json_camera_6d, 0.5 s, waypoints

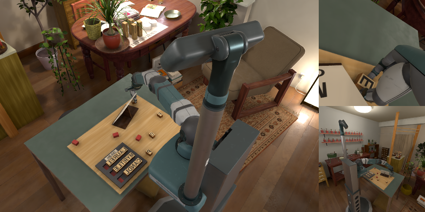R -174 -42 1723, 10 86 51, -41 -43 81, 11, tips 15 29 124, 15 65 125, 7 43 72. Base. Camera 1247, 3 -69 -72
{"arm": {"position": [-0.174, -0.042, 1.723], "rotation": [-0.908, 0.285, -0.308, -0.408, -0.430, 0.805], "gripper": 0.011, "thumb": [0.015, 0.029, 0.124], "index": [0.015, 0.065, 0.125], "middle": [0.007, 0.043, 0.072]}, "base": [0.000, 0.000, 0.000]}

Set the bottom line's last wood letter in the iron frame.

{"arm": {"position": [-0.147, -0.078, 1.706], "rotation": [-0.924, 0.259, -0.282, -0.372, -0.441, 0.816], "gripper": 0.000, "thumb": [0.015, 0.032, 0.123], "index": [0.015, 0.061, 0.124], "middle": [0.007, 0.043, 0.069]}, "base": [0.000, 0.000, 0.000]}
